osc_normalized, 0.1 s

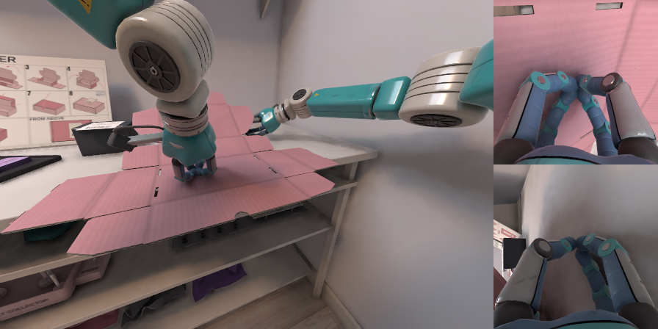R 737 -261 828, 65 60 -46, -58 0 -81, 4, tips 0 -8 123, 9 0 124, 0 9 123, -96 0 108. L 482 -47 811, 55 -5 -84, 58 74 34, 0, tips 0 7 121, 5 0 117, 0 -6 117, -7 0 120. Base. Head -21 23. Camera 164 -34 953, 86 -33 -39, -36 -93 0

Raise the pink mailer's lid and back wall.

[-0.071, 0.007, 0.018, -0.050, 0.151, 0.038, 0.95, 0.000, 0.000, 0.000, 0.000, 0.000, 0.000, 0.000, 0.000, 0.000, 0.000, 0.000, 0.000, 0.001, 0.000, -0.005, 0.000, 0.000, 0.000, 0.90, 0.000, 0.023, 0.011, 0.031, 0.000, 0.014, 0.000, -0.031, 0.017, -0.031, 0.000, 0.017, 0.000, 0.000, 0.000, 0.000, 0.000]
